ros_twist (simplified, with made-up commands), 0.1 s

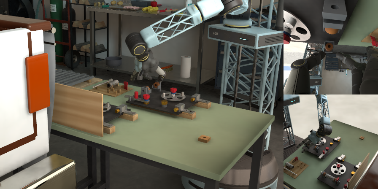R 688 22 101, -63 -27 -73, 39 -92 0, 34, tips 0 -30 175, 30 112 166, 0 27 177, -30 114 166. Base. Camera 1964 1552 674, -59 -75 -32, -79 61 2

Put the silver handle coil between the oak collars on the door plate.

twist: {linear: {x: 0.050, y: -0.113, z: 0.063}, angular: {x: 0.18, y: -0.46, z: 0.00}}
gripper: {position: 0.034}
thumb: {thumb_x: 0.000, thumb_y: 0.018, thumb_z: 0.001}
index: {index_x: 0.000, index_y: 0.035, index_z: -0.028}
middle: {middle_x: 0.000, middle_y: 0.000, middle_z: 0.000}
ring: {ring_x: 0.000, ring_y: 0.030, ring_z: -0.032}
cmd_vel: {linear: {x: 0.000, y: 0.000}, angular: {z: 0.00}}
